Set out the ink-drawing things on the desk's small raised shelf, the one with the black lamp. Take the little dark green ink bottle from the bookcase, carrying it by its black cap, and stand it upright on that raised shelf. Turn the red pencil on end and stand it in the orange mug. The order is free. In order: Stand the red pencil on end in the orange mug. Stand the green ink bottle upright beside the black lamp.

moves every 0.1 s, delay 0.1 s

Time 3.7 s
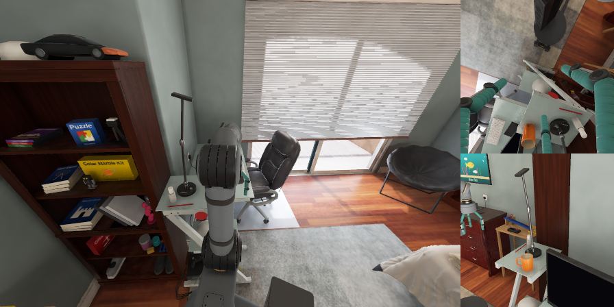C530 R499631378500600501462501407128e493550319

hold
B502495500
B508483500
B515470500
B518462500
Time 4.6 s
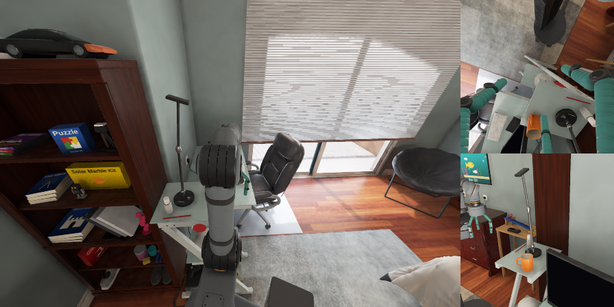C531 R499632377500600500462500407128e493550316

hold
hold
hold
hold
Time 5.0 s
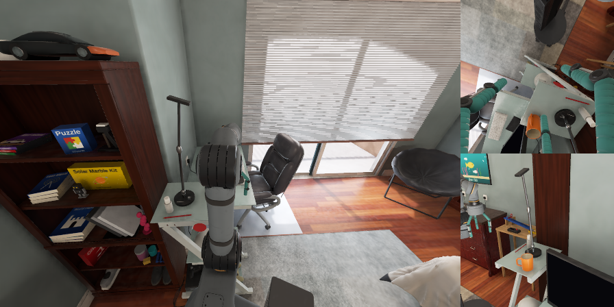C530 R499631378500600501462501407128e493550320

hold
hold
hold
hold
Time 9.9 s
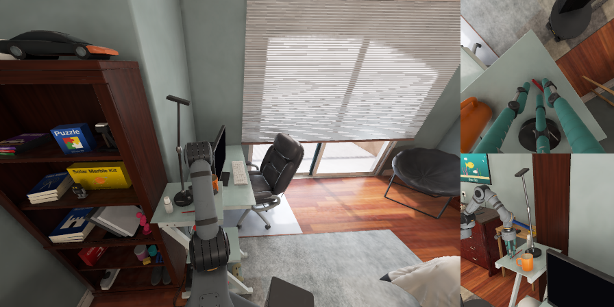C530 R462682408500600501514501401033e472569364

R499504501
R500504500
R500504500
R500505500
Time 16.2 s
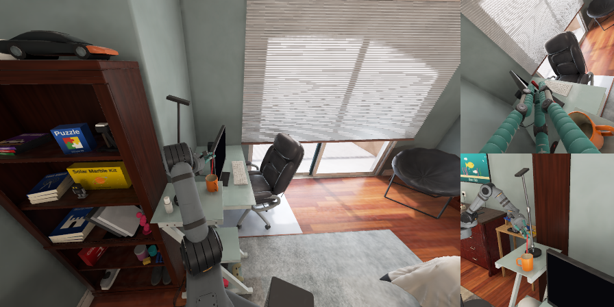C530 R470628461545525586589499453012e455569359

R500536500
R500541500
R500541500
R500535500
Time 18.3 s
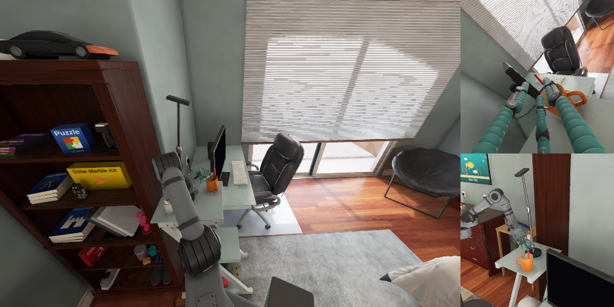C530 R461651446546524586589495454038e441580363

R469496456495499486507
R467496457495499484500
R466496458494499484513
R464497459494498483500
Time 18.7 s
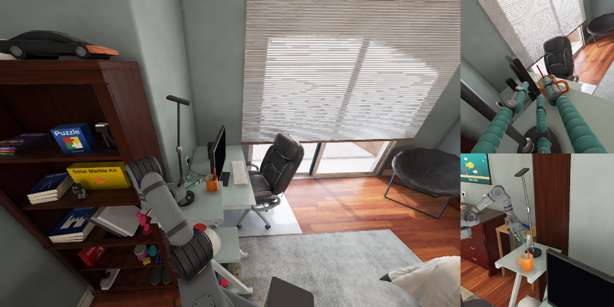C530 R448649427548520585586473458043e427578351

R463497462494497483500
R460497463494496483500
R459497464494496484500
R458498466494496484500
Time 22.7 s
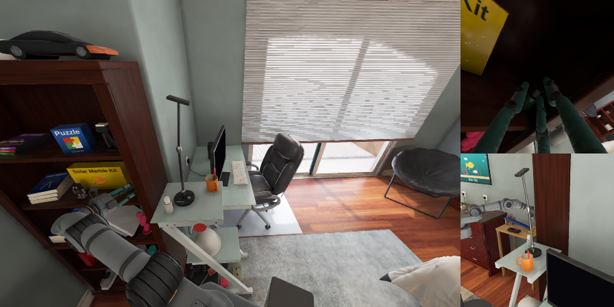C530 R365652417536515592522403508039e387617326

R508502509
R507503508500501500500
R506502508
R504501507
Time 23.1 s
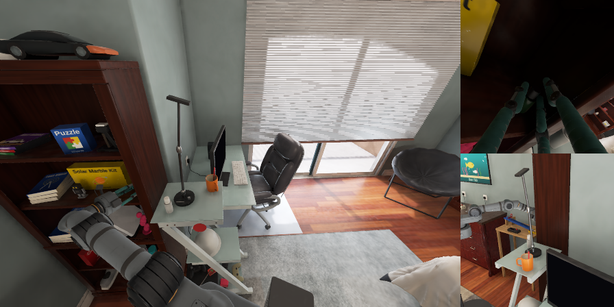C530 R369653421539515591522403506039e388619329

R502501506
R501501504
hold
R500500501
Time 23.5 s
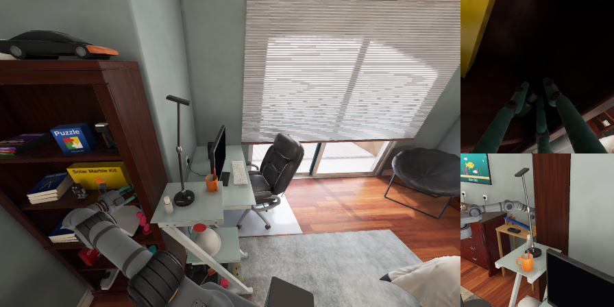C530 R370654423539515591522403506039e389620330

hold
hold
R500502500500500500495
R500503500500500500482
hold
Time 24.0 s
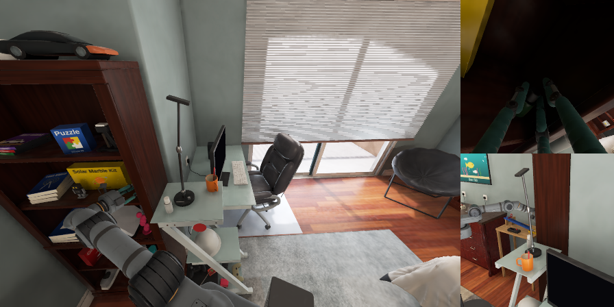C530 R370654424539515591522403506034e389620330

hold
hold
hold
hold
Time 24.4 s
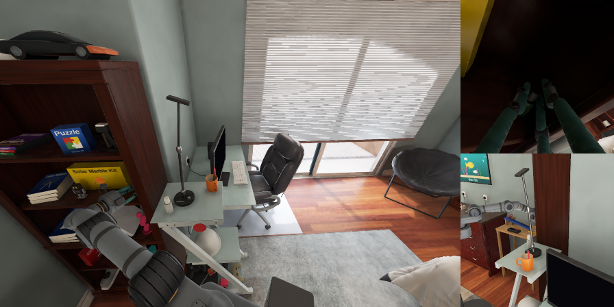C530 R370654424539515591522403506031e389621330

hold
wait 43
R499500500
R498497500
R497494500500499500500
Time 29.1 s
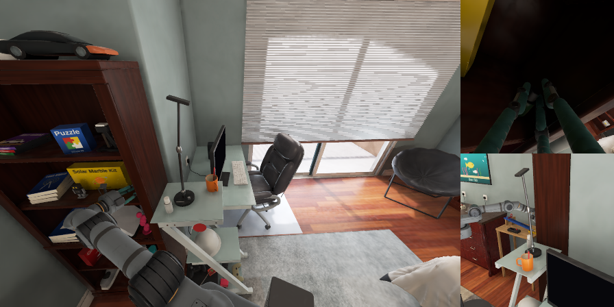C530 R370654424539515591522403506031e389621330

R494490500500498500500
R493488500500497500500
R493489500500497500500
R494493500
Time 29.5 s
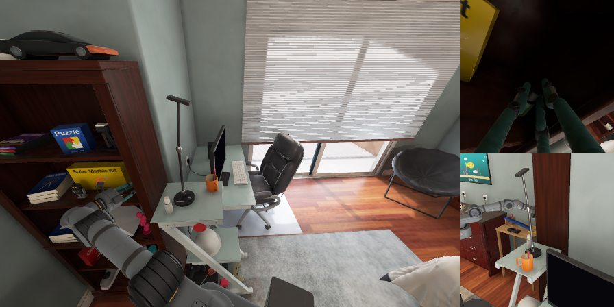C530 R367650424536515592522403507031e389617330

R497497500500499500500
hold
hold
hold
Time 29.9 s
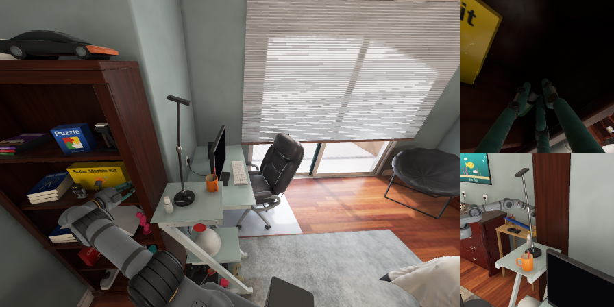C530 R366649424535515593522403508031e389615329

hold
hold
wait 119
R493498498500498500500
R486497495500496500500
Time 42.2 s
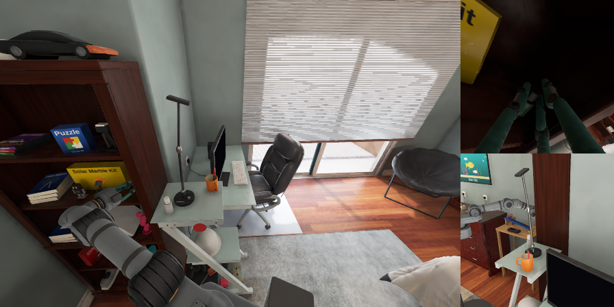C530 R366649424535515593522403508031e389615329

R475495490500493500500
R469494484501491500500
R472495474501492500500
R481496466500495500500
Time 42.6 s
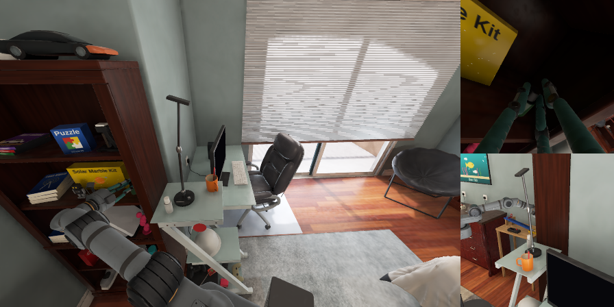C530 R357647419526515595521403509031e387614325

R498499459500500500500
R514503456500504500500e497480479
R527505458500507500500e501481483
R537507464500509500500e500484485
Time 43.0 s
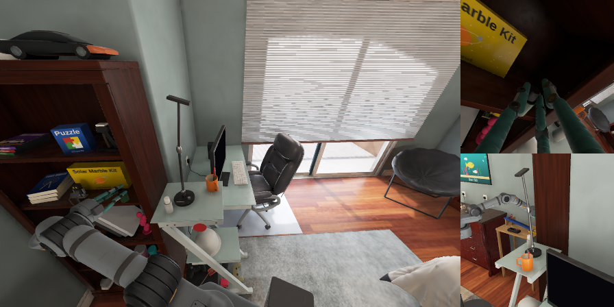C530 R354647402523514596521403510031e385605316

R543508472500510500500
R547508477500511500500
R552507485499512500500
R555507492499511500500
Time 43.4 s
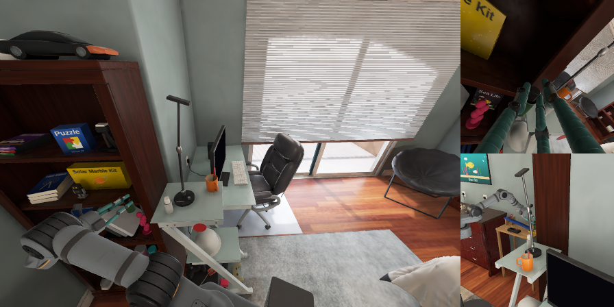C530 R371650389534514593522403507031e386597311

R556507496500511500500
R556506498500511500500
R556506500500511500500
R555506503500510500500
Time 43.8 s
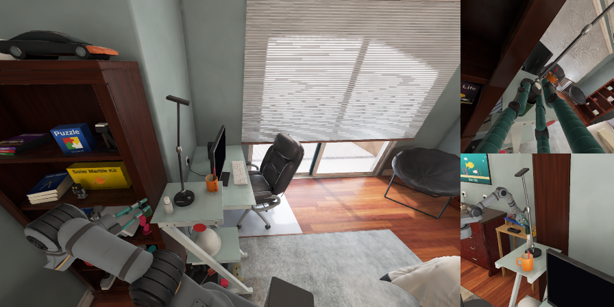C530 R395653386546515587523403504031e390592314

R554506508500509499500
R552506512500508500500
R549508518500508500500
R547509523499507500500
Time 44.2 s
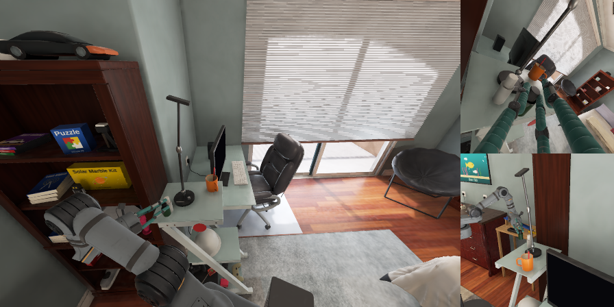C530 R418656389557514581523403501031e394590322

R543513525499505500500
R536515524500503500500
R527517519500503500500
R517518513
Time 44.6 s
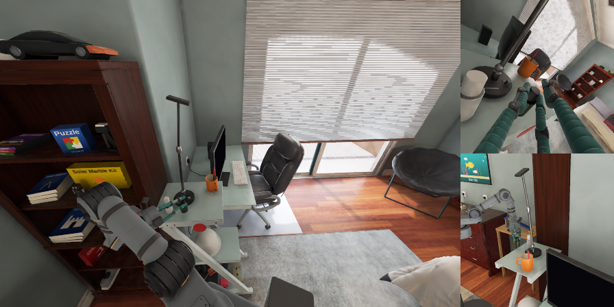C530 R437661399563515576523403500031e401593337

R508514507
R504509502500500500500
R500504500
hold
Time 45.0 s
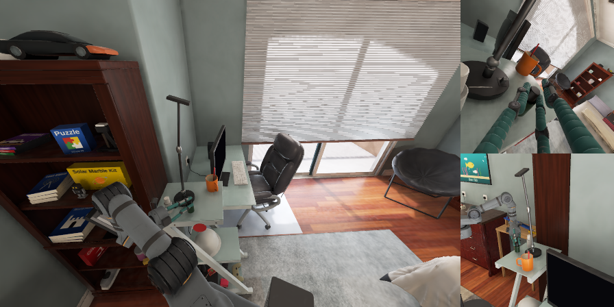C530 R442667403564515575523403499031e402598342

hold
R500500500
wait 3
R500501499
R500503500
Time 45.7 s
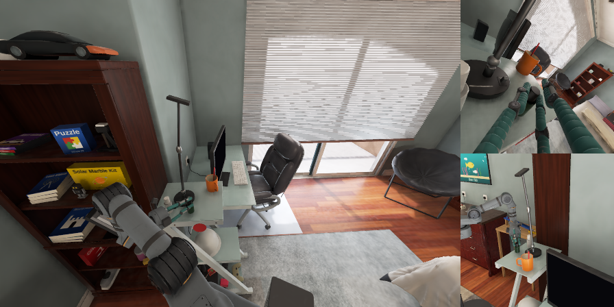C530 R442668403564515575523403499031e402599342

R500505500
R500505500
R500505500
R500505500
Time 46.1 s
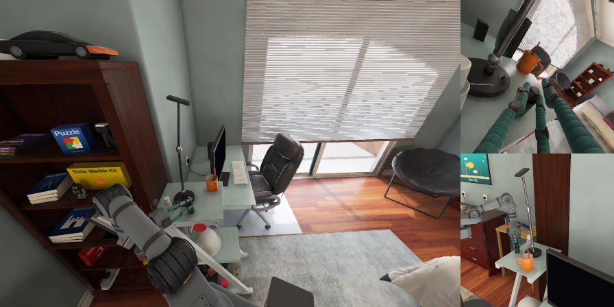C530 R442670403564515575523403499031e402601343

R500505500
R500505500
R500500500
hold
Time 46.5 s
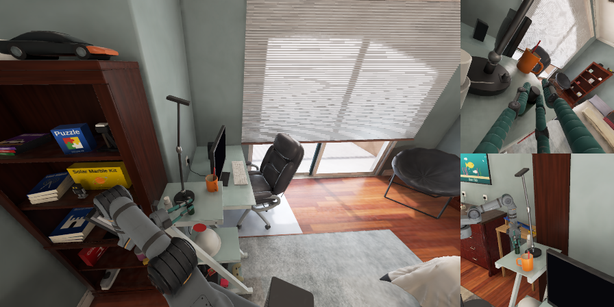C530 R442671403565514575523403498031e401603343

hold
hold
hold
hold
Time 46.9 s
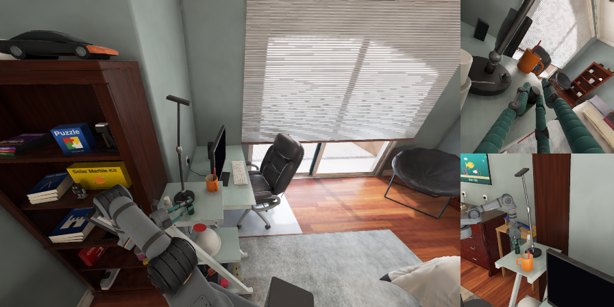C530 R442671403564515575523403499031e402602343

hold
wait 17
R499500500500500500515
hold
hold
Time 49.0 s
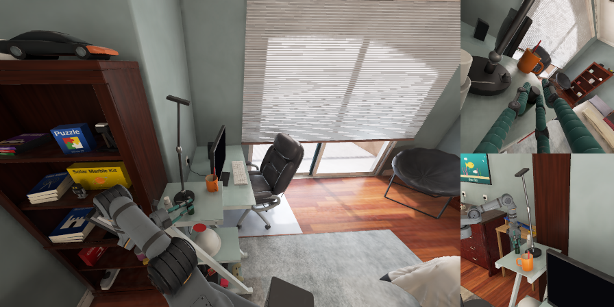C530 R442671403564515575523403499032e401602343

hold
hold
R499499498
R496498496
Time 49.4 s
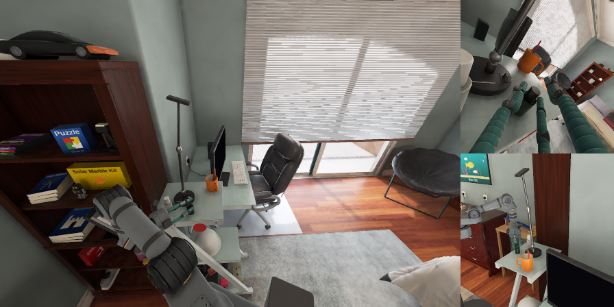C530 R442671403564515575523403499046e401602343

R491495490
R487492484
R482487478
R477483473
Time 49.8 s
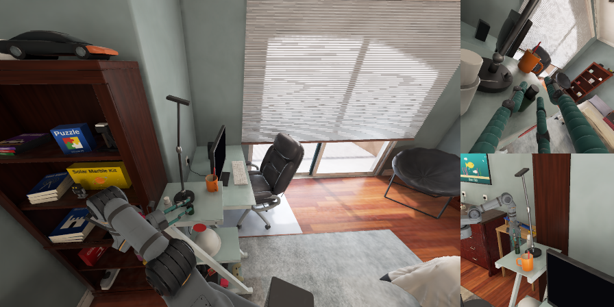C530 R438669399564515575523403500046e399600338

R474481470
R474481470
R479484476
R486488484
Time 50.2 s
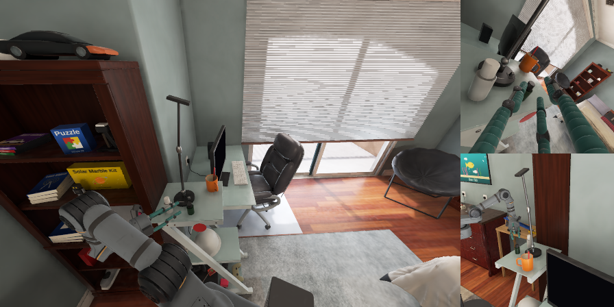C530 R427661387564515575523403500046e394593325

R494494493
R498498498
hold
hold
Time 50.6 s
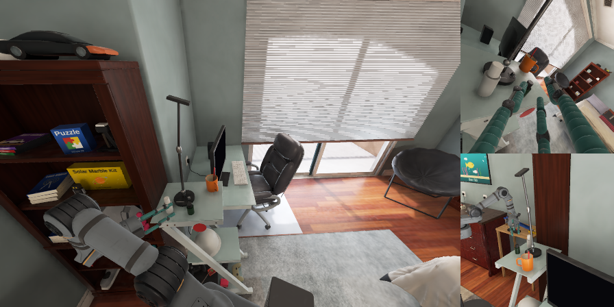C530 R423658382564515575523403500046e393591321

hold
hold
hold
hold
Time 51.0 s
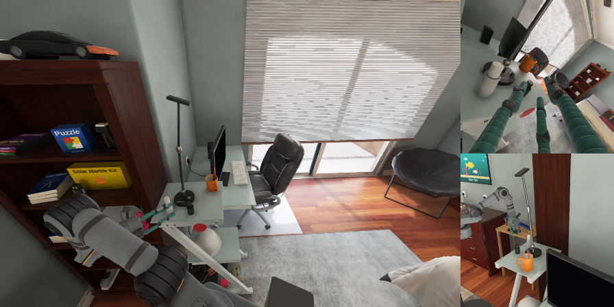C530 R423658382564515575523403499046e393591321

hold
hold
hold
hold
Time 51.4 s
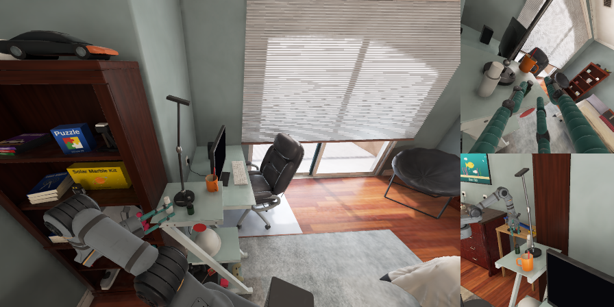C530 R423658382564515575523403499046e393591321

done
